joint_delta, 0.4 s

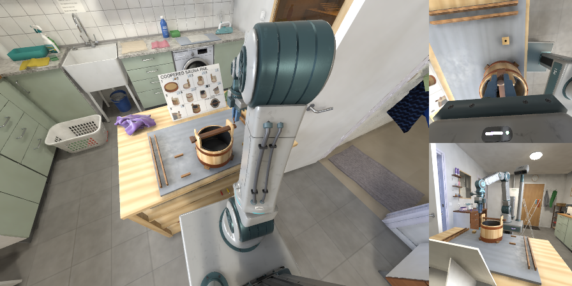R joints 4 10 -15 110 2 61 -116, 460 -131 1099, -1 -1 -100, -100 -10 1, 14. Torso joints 542. Base. Head -18 51. Camera -4 126 1548, 60 -20 -78, -31 -95 0

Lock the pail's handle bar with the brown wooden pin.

R526516502498557515445486 B500500500
